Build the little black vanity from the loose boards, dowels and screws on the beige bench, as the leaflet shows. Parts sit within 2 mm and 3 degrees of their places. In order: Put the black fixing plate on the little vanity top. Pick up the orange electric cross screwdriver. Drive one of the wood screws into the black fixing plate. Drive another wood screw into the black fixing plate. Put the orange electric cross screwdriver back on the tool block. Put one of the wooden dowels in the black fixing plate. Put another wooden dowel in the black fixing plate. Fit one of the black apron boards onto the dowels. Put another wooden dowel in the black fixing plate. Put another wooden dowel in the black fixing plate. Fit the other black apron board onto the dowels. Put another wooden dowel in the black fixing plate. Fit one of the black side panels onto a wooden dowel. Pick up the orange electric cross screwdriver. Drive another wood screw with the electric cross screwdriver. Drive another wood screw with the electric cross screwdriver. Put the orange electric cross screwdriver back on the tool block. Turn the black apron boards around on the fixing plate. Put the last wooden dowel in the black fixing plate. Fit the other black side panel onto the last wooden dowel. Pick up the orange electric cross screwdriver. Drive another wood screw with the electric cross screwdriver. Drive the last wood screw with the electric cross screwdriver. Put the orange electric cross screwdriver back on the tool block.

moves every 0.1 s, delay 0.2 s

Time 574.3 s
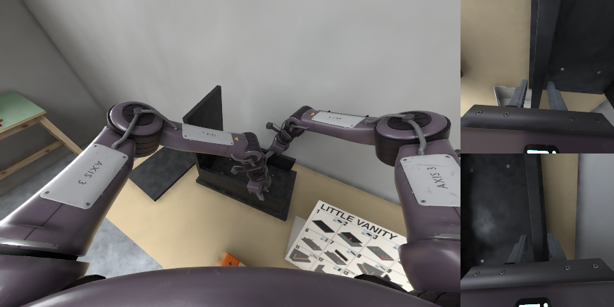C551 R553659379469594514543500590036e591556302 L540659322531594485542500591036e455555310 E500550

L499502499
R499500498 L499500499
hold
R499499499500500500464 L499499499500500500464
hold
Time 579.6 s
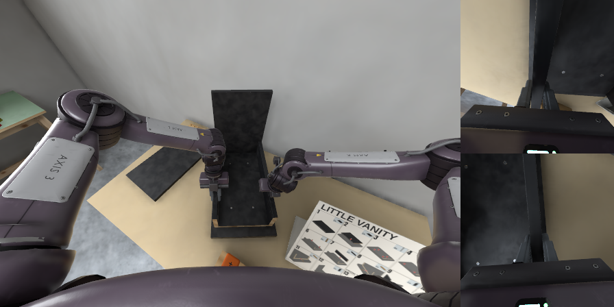C551 R546662331500594534600500499018e611561289 L488662319500594465600500499018e438549309 E500550

R496496490500508500500 L492496510501508500500e506502501
R496496491500507500500 L493496509501507500500e505503501
R497496491500506500500 L494496508501506499500
R497496492500506500500 L495496507501505499500
R498496492500505500500 L496496507501505500500
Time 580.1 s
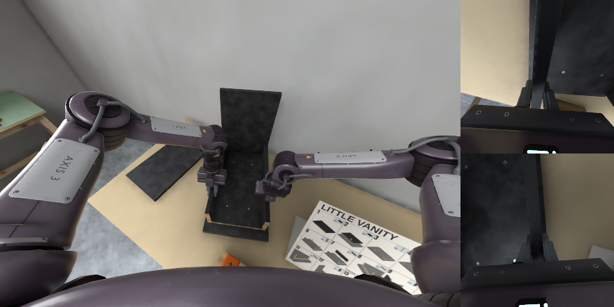C551 R543662327505594534599500484018e606563292 L484661323495594465599500484018e440550309 E500550

R499496492499505500500 L497496506501505500500
R500496493499504500500 L498496506501504500500
R500496494499503500500 L498496504
L498496502501501500500
R501496498499499500500 L499496500501499500500
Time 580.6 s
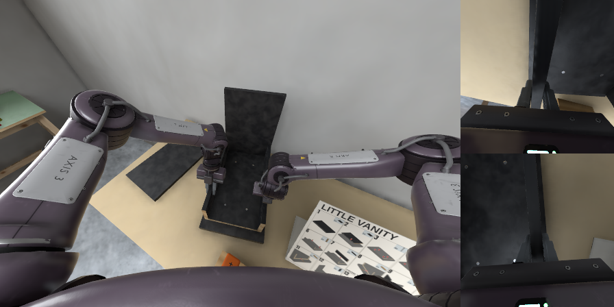C551 R542662325508594533597500477018e603564294 L483661326492594466597500477018e442550310 E500550

R501496499499498500518 L499496499501498500518
R502496499 L500496498
hold
hold
hold
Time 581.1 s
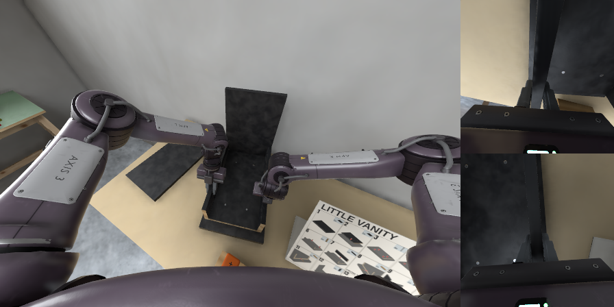C551 R542662324508594533597500477018e604564294 L483661326492594466597500477022e443550310 E500550

hold
hold
R498497500 L499497499
R497492499 L499493498
R498484498 L499485498
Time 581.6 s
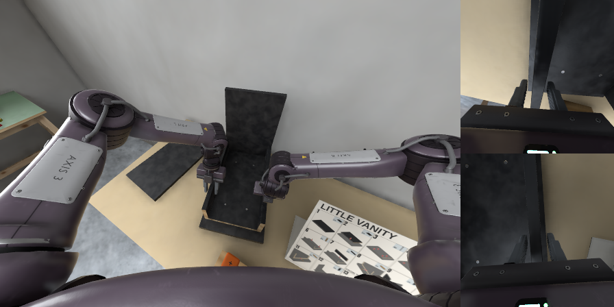C551 R542661325508594532597500478036e604563294 L483661327492594467597500478036e442550310 E500550

R499477498 L499477498
R499474499 L499474499
R500476499e500484501 L499476499
R500485499e499486502 L499485499
hold
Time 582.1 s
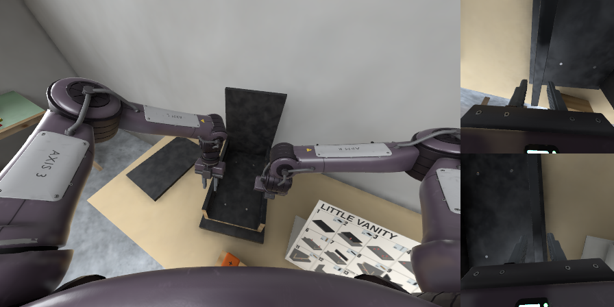C551 R542651325507594532598500478036e605559294 L483651327492594467598500478036e439544309 E500550

hold
L500499499
R499499499
hold
R500496500500499500500 L501496498
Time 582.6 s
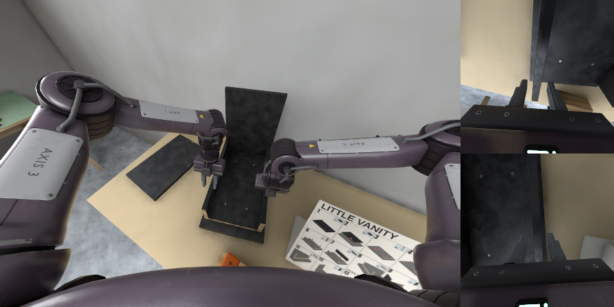C551 R542648325508594532598500478036e604555294 L483648327492594466597500478036e438541309 E500550

R502490501500498500500e502487499 L504491497501498500500
R506484504498494499500e505479495 L510485494503494500500
R512480508496490499500e513483489 L517481489504491500500
R517485511494486499500e517490485 L524483485505488501500
R520494515493484499500 L530490484506486501500
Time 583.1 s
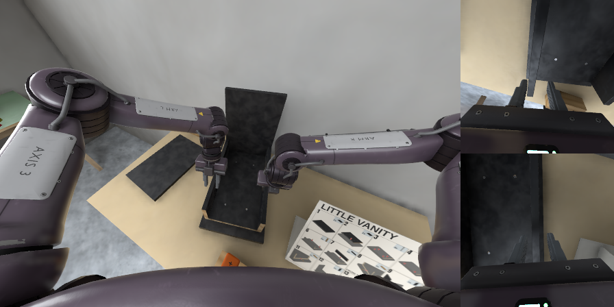C551 R544643327506595531599498485036e606550293 L486643325494595469599501484036e437540308 E500550

R520508514492484499500 L530504485506486501500
R516518513494486499500 L526518487506487501500
R511522508496490499500e502513499 L519529489505489501500
R506518504497494499500 L513534492503492500500
R502511501499497499500 L509531494502495500500
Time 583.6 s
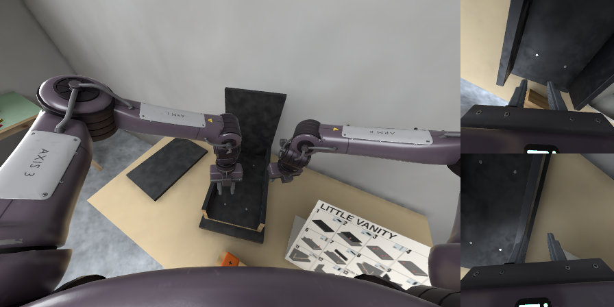C551 R554647334501598520599497512036e612549287 L501646318499598479600503509036e438543309 E500550

R500504499500499500500 L505522495502497500500
L502512497
L500504498
R499499499
L499499499
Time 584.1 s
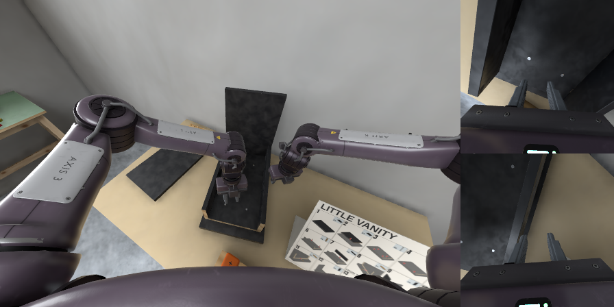C551 R555651335500598517599497516036e613552287 L505658315500598482599503516036e443552310 E500550

hold
R499497499 L499497499
R499490499e498492502 L499490499e502490500
R499482499e499484501 L499482499e502482500
R499476499e499480501 L499476498e501478500
R499474498e499479501 L499475498e501478500
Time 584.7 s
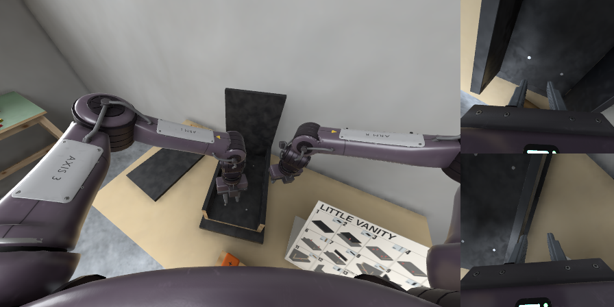C551 R555650335500598517599497516036e613553287 L505657315500598482599503516036e443552310 E500550

R499476499e498478502 L499477499e501479500
R499481499e498482502 L499482499e502483500
R499483499e498484502 L499483499e502485500
R499486499e498484503 L499486500e503485500
R499493499e497491504 L499493499
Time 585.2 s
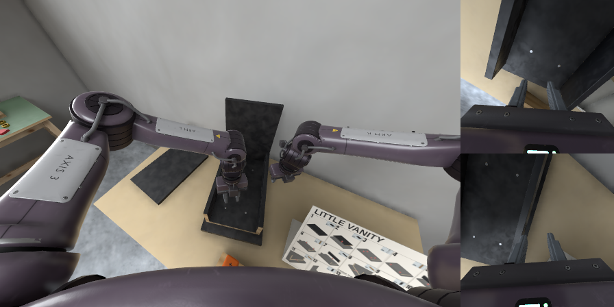C551 R555649335500598517599497516036e613552287 L505656315500598482599503516036e443551310 E500550

hold
hold
hold
hold
hold
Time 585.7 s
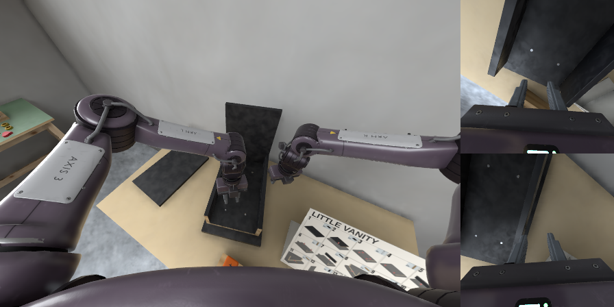C551 R555651335500598517599497516036e612553287 L505658315500598482599503516036e443552310 E500550

B501504496
B502512489
B504521481
B506528473
B508535466
B509543460
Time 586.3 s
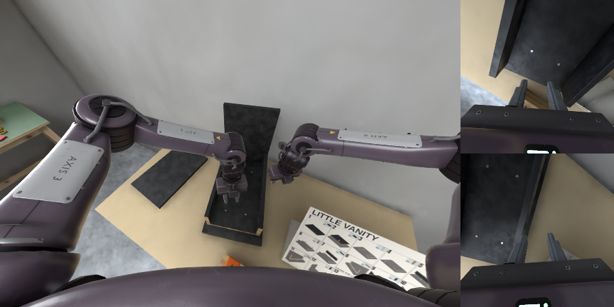C551 R554651335500598517599497516036e610553288 L504658315499598482599503516036e441552311 E500550

B511549455
B512553449
B514557444
B515561441
B516564439
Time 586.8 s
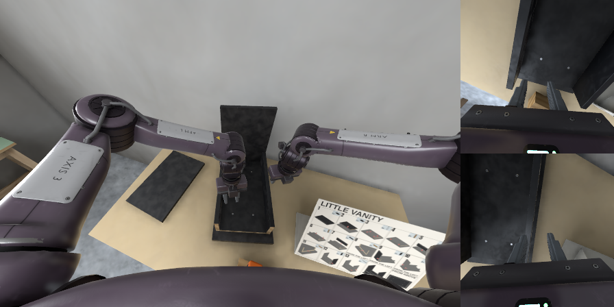C551 R555651335500598518599497516036e612553288 L505658316500598482599503516036e443552311 E500550

B516566438
B516567437
B516566437
B516564438
B515561441
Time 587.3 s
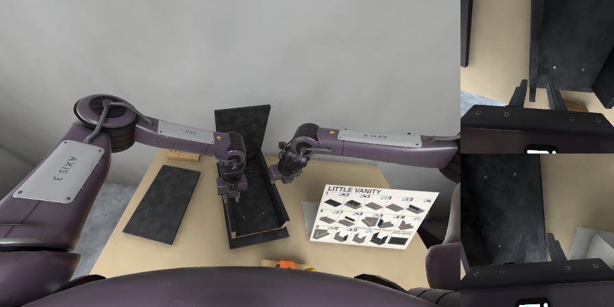C551 R555651335500598517599497516036e612553288 L505658316500598482599503516036e443552311 E500550

B514557444
B512553448
B511549453
B510543460
B508536466
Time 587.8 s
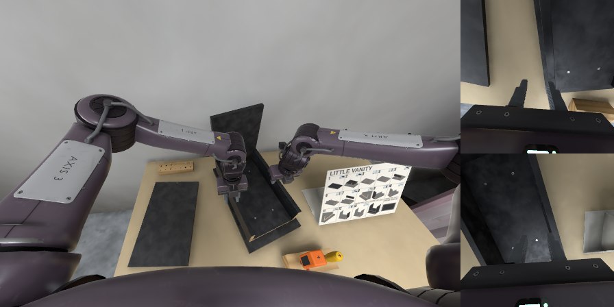C551 R556651335501598517599497516036e613553287 L505658315500598482599503516036e444552310 E500550

B506529473
B504521480
B502513487
hold
hold
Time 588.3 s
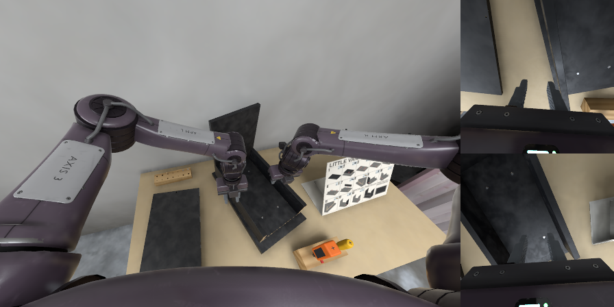C551 R556651335501598517599496516036e614553287 L506658315500598482599503516036e444552310 E500550

hold
hold
hold
hold
hold
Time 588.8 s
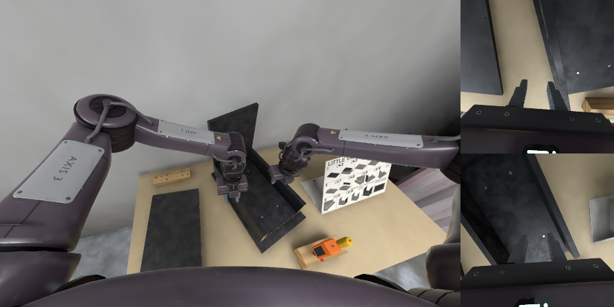C551 R555651335500598518599497516036e612553287 L505658315500598482599503516036e443552310 E500550

hold
hold
R503504502499497500500 L506502496502497500500
R508509506497493499500 L513505493503493500500
R514516510495488499500 L522508488505488501500
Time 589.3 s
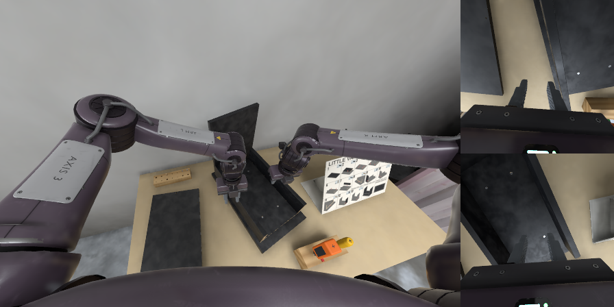C551 R555651335500598517599497516036e613553287 L505658315500598482599503516036e443552310 E500550

R519521515493484499500 L530511485508484502500
R522524517492482499500 L534513483509482502500
R522523515493483499500 L533513484508483501500
R516517512495487499500 L524510488506486501500
R509511507496491499500 L515505491504491500500
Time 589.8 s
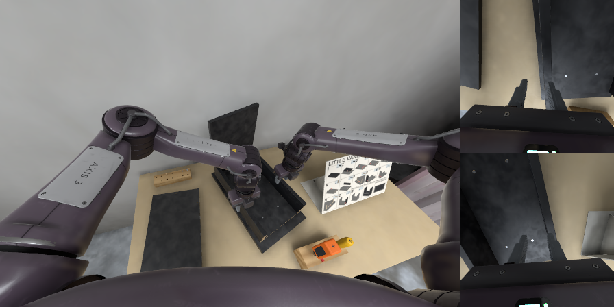C551 R564661342499600506592498540036e609555290 L519664309501600493592502540036e453559310 E500550

R503504503 L506502495502496500500
R500500500500499499500 L500500498501499500500
hold
hold
hold
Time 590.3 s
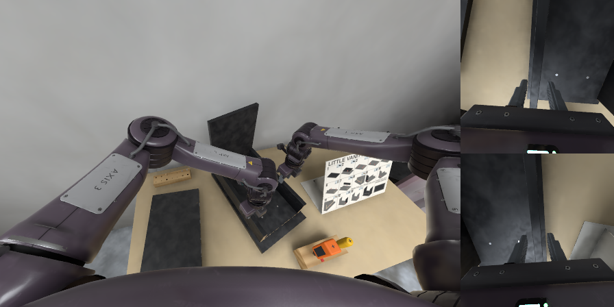C551 R569667346500600500585500553036e605558294 L527667305500600500585500553036e461563308 E500550

hold
R500499499
hold
hold
hold
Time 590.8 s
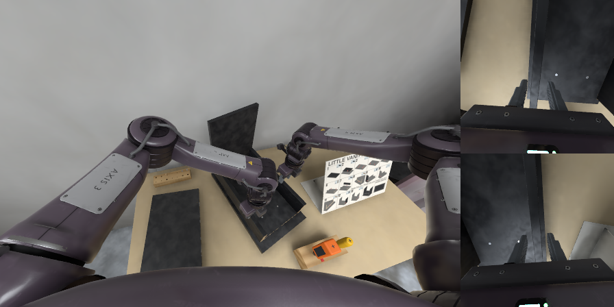C551 R569667346500600500585500553036e605558294 L527667305500600500585500553036e461563308 E500550

R499502498 L499504498
R499507497 L499508497
R499514496 L498514496
R499518497 L498519497
R500519498 L499520498
R499517498 L499517499
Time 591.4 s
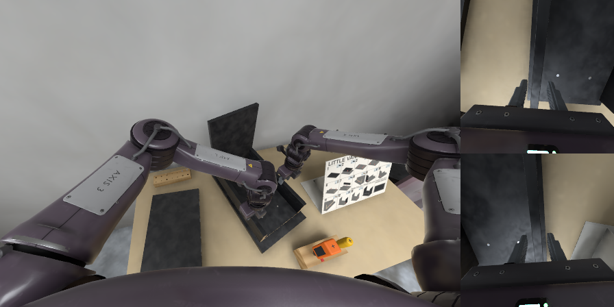C551 R569671345500600500585500553036e604559294 L526671305500600500585500553036e462565308 E500550

R499511498 L499511498e505504498
R499505499 L499506499
R499501499 L499502499
hold
R499499498500500499464 L499499499500500500464
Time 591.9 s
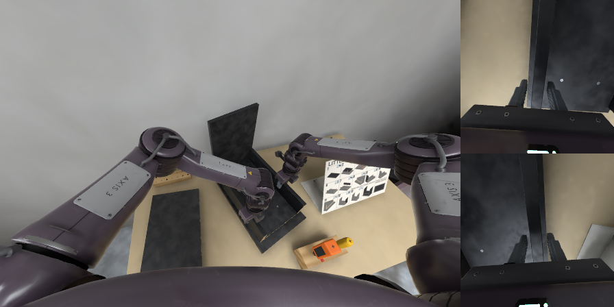C551 R570679345500600500585500553036e602564295 L526679304500600500585500553036e464569307 E500550

hold
hold
hold
hold
hold
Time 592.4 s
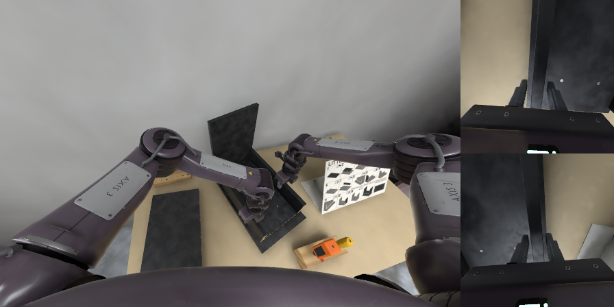C551 R570679345501600500585500553023e602564295 L526679304500600500585500553035e464570307 E500550

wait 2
R499497498 L498498499
R499496498500501500500 L497497499500501500500
R499496496500502500500 L496497499500502500500
R499496495500503500500 L494497500500504500500
R499496493500505500500 L492497501500505500500
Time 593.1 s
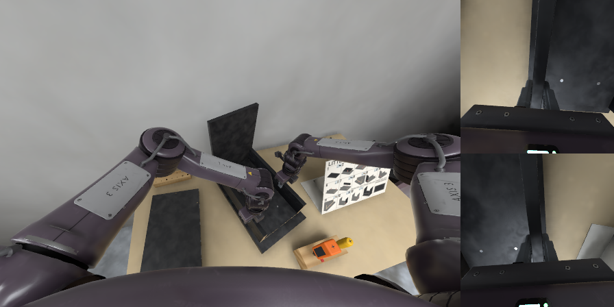C551 R569679344501600500585500553018e602564294 L526679304500600500585500553018e463569306 E500550

R499496493500506500500 L491497502500506500500
R500496492500507500500 L490497503500507500500
R501496491500509500500 L490497505500508500500
R503496490500510500500 L489497506500509500500
R503496489500510500500 L489497507500510500500
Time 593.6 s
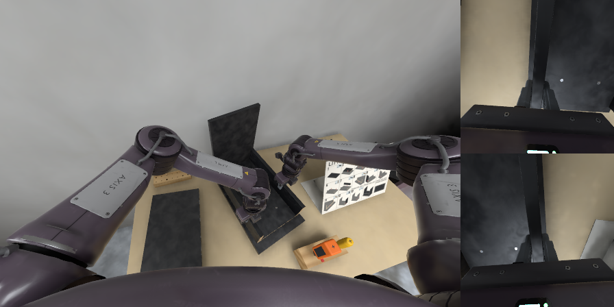C551 R568679342500600500588500548018e604564294 L523679304500600500588500547018e461568307 E500550

R501496489500510500500 L488497507501510500500
R500496488500510500500 L487497507501510500500
R499496487500511500500 L486497508501511500500
R499496487500512500500 L486497509501512500500
R498496487500512500500 L486497511501512500500
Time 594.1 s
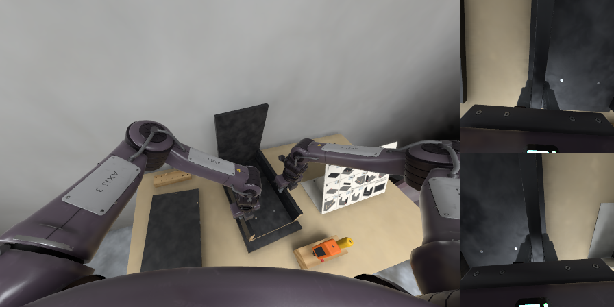C551 R568679337500600500595500532018e607565291 L517679307500600500595500532018e457566308 E500550

R498496487500513500500e503498498 L486497512501512500500
R498496487500513500500e503498498 L486497513501513500500
R497496487500513500500 L487497514501513500500
R497496488500513500500 L488497516501513500500e489499500
R496496488500514500500 L488497517501513500500
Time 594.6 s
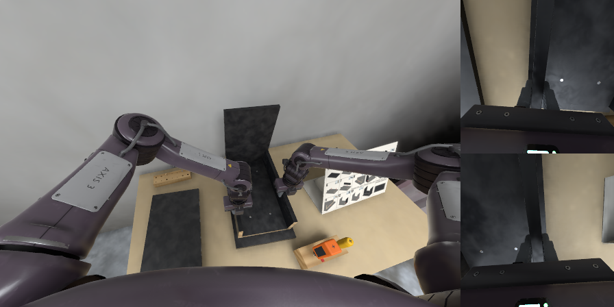C551 R567678331500600500599500511018e610565289 L510679312500600499599500511018e453562309 E500550

R495496488500514500500 L488497518501514500500
R495496489500514500500 L489497518501513500500
R494496490500514500500 L490497519501513500500
R494496490500514500500 L490497520501513500500
R493496491500513500500 L491497520501513500500e497500500
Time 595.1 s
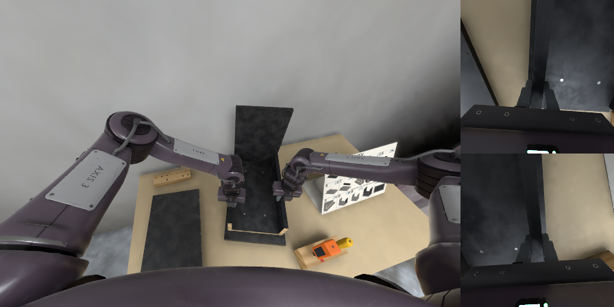C551 R564679325500600500599500487018e611567287 L505680320500600499599500487018e449561310 E500550

R492496491500513500500 L491497520501513500500e497502500
R491496492500513500500 L492497520501513499500e498501500
R491496493500513500500 L493497521501513499500e499504500
R492496494500512500500 L494497520501512499500e499507500
R492496494500512500500 L495497519501511499500
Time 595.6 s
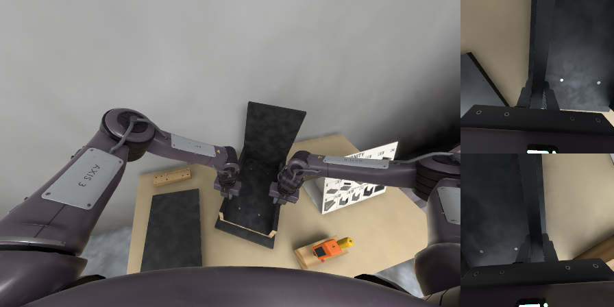C551 R559679321500600500594500465018e611569286 L501679330500600499593500464018e448560310 E500550

R492496495500511500500 L495497519501511499500
R492496496500511500500 L496497519501511499500e505504500
R492496496500510500500 L496497518501510499500e502507499
R493496497500509500500 L497497516502509499500e504505500
R494496497500508500500 L497496515502508499500e505504500
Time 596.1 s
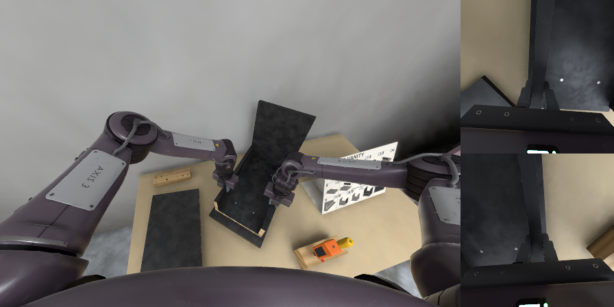C551 R554679320500600500585500447018e609571288 L498679340500600499584500446018e449562310 E500550

R494496497500508500500 L498496514502508499500e505504500
R495496497500508500500 L499496514502507499500e506505500
R496496496500507500500 L500496512501507499500e506506499
R497496495499506500500 L500497509501506499500
R499496495499505500500 L501497506501505499500
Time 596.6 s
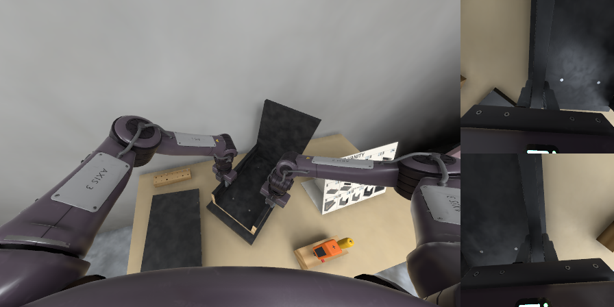C551 R550679320500600500577500437018e607572289 L497679347500600499577500437018e451564309 E500550

R500496495 L501497505
R500496495500503500500
R501496496500501500500 L499497501e499506499
R502496498500499500518 L497497499501499499518e495507499
Le497504499
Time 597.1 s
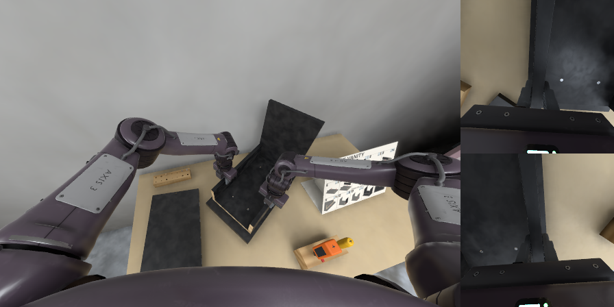C551 R548678319500600500573500432018e606573290 L498679350500600499573499432018e452565309 E500550

hold
hold
hold
hold
L499499499
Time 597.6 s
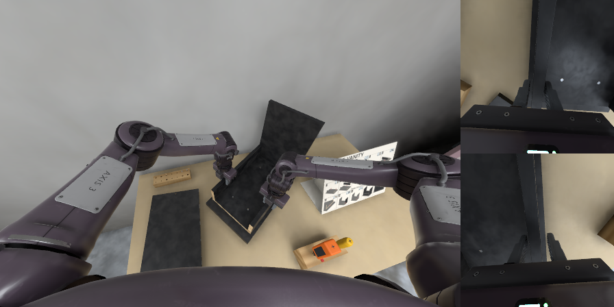C551 R549678319500600500574500433036e606572290 L497679350500600499574500433033e451567309 E500550

R499497500 L500496499
R499493500 L500492499
R499485499 L499484499
R499477498 L498478498
R499474499 L499474498
